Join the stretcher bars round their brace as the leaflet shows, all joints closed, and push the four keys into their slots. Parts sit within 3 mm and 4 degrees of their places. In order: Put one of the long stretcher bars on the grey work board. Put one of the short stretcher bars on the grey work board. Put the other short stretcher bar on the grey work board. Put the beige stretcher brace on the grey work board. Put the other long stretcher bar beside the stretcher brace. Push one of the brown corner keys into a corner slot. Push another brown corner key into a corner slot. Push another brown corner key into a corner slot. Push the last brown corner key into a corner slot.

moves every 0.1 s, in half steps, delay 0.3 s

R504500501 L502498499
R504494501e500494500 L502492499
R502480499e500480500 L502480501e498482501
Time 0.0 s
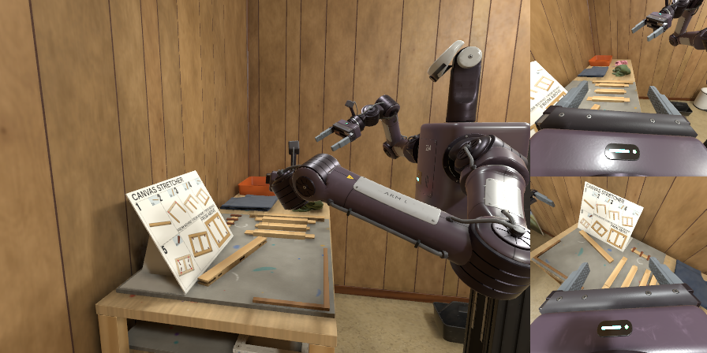C509 R557516529415550482466476591110e653523588 L521535447513507599599509486110e583545345

R502464499e508458500 L504464501e497470503
R504452501e515444498 L504452499e497460503
R504450501e511444499 L504448499e495456503
R504454499e502454501 L504454499e495458503
R502460499e498462501 L502460499e498460501
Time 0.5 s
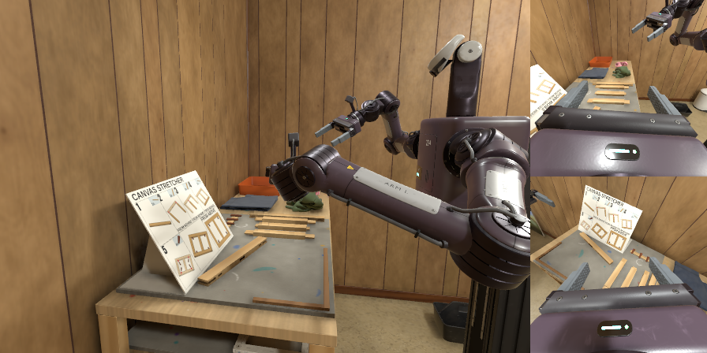C509 R556510529415550482466476591110e654518588 L521529447513507599599509486110e583541345

R502470501e489476501 L500468500e498462501
R502482501e483496501 L502484501e499474502
Re489502501
R504500501
hold
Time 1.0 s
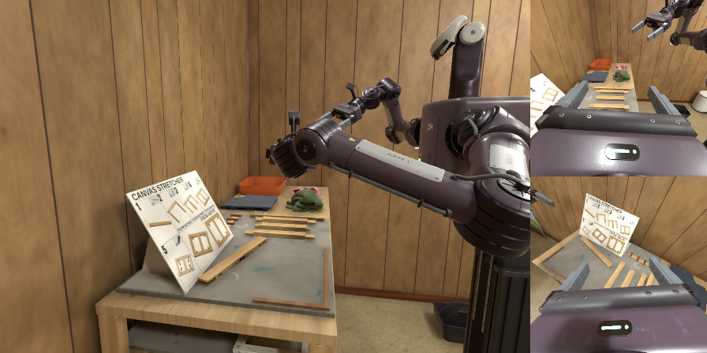C509 R557500529415550482466476591110e655505588 L521518447513507599599509486110e583530345

hold
hold
L502498499 B502500506
L502498499 B506500519
B511500534
B516500547
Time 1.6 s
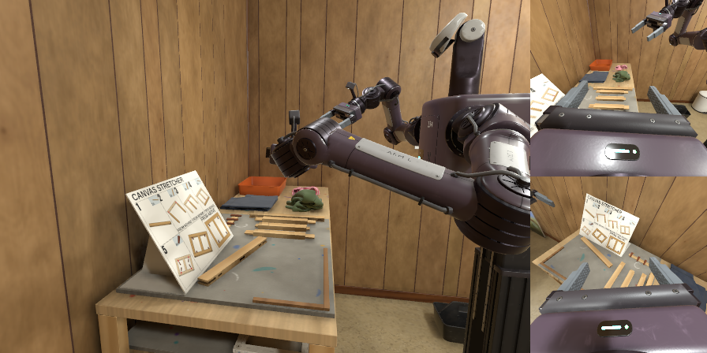C509 R557500529415550482466476591110e653506588 L521519447513507599599509486110e583529345

B520500557
B522500565
B523500569
B523500569
B521500565
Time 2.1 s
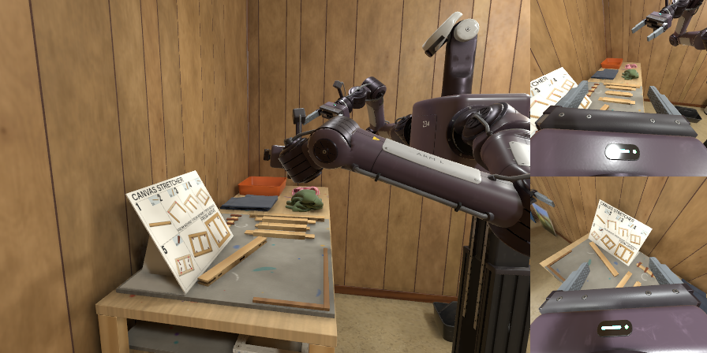C509 R540500516419550470454476585110e627506588 L517518430499507600600509500110e593528338

B519500558
B516500547
B512500535
B506500520
hold
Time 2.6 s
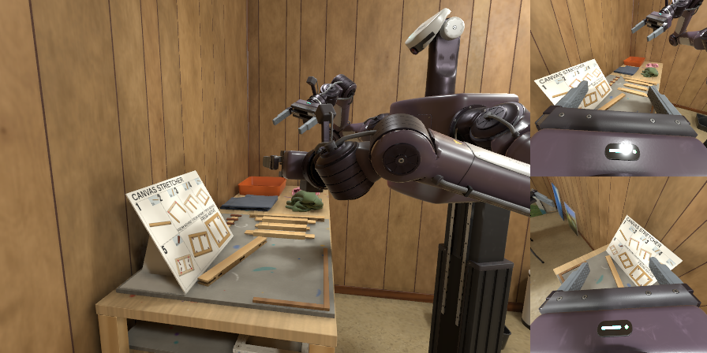C509 R516500488429550450434476571110e583506580 L515519399474507596596509525110e613528328

hold
hold
hold
hold
hold
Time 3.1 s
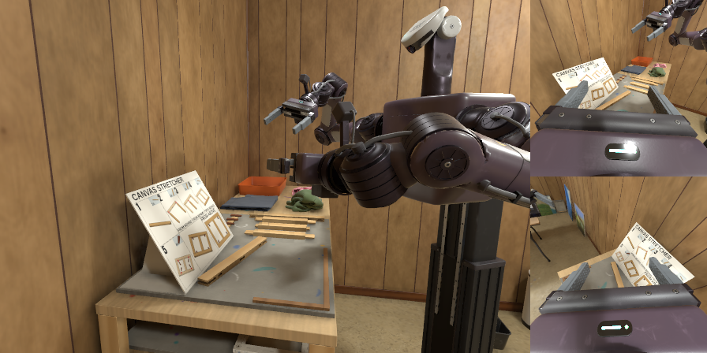C509 R512499479433550446429476566110e571506576 L517518390467507594594509532110e618528327

hold
hold
R484522504504498495460e514486508 L511510493489496488500
R458546506507498490460e501490502 L514524481480494477500
R445564509510498486460e474510490 L516528476476492474500
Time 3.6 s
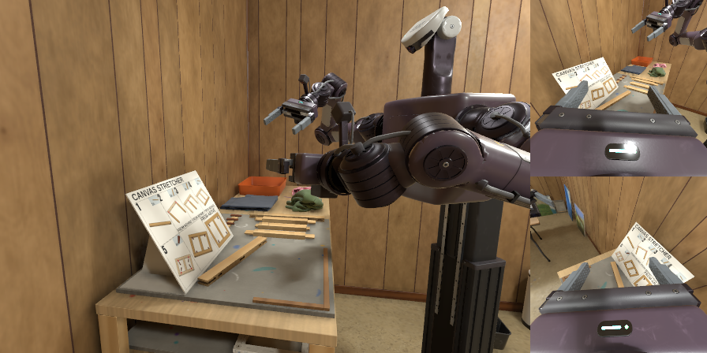C509 R511500479433550446429476566110e571506576 L516519390467507594594509532110e618528327

R439580507513496485500e460520482 L515530477477490472500
R442588505515496484500e454528478 L515530479477488472500
R449590503515496484460e455526476 L517528478476486474500
R456592501513496483471e459524475 L519528479476486476500
R462594501513496483500e462526474 L519528479476486476500
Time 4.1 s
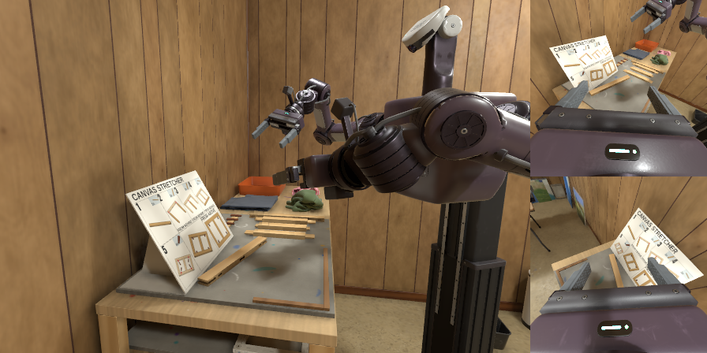C509 R500513480440561448425478562097e568506574 L519525386465529589593497537110e620521324

R469598499513496483500e462520472 L517528478478484477500
R472602496513496483500e464520473 L517528478477482479500
R478602496513496483500 L517528478477480479500e503478497
R485602495513496483500 L517528478477480480500e502466494
R489602495513496483500e468524467 L517526478476480482500e499470496
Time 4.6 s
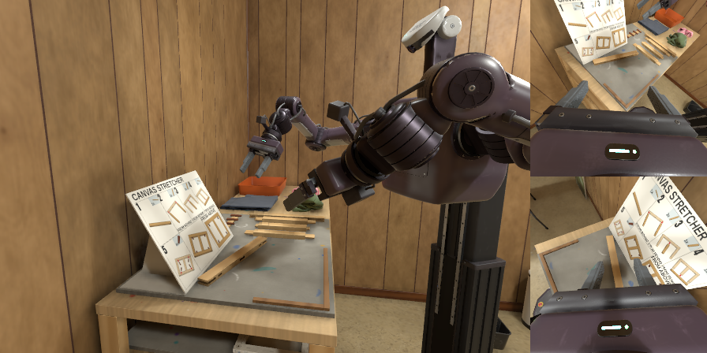C509 R487540480454576455419484556054e558513568 L523533379463555575584485552110e621516323

R492602493513496483500e468518467 L517528478476478482500e494478498
R489602495512496483500e468522461 L517528478478476483500e492488498
R489602495512496483500 L517528478477476485500e490488499
R492596493511496484500 L515528477477476487500e488486498
R493588494510496486500 L515528477477474487500e485486500
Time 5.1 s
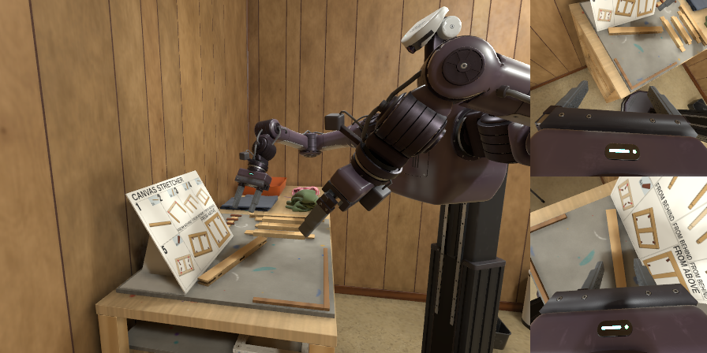C509 R482569478469588464414491551054e549519560 L527541373463577552568484571110e623508322

R495568496507496490500 L517528480476474489500e485484500
R498548499506498493500 L518528480476474491500e482486499
R502524501503500497500e492506485 L519528479475474492500e483484501
Re496504493 L517528480477474493500e480474502
R501498502 L515528479476472495500e478466504
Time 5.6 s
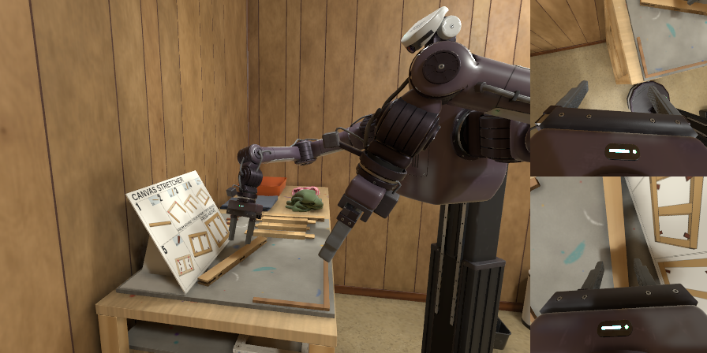C509 R479595476484595472411499546054e542526548 L531550366465590525547494588110e622504322

L515526479478474497500e475464507
L514522481482478499500e480474504
L513520483486484498500e482478505
L509512490492492500500
hold
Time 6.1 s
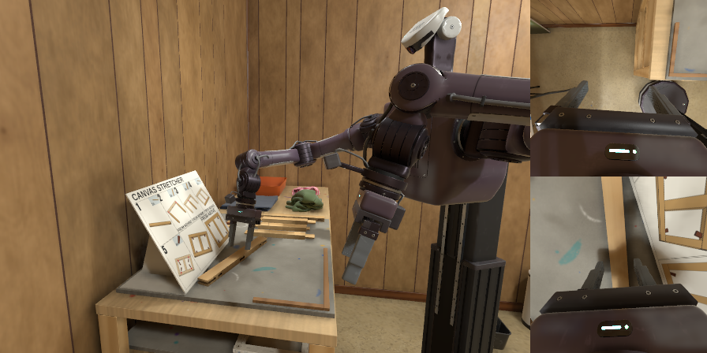C509 R479598476486595473411500546054e541528547 L535558360467594495523513596110e618497322

hold
hold
hold
R502498501
L504498501
R504496501 L505498504
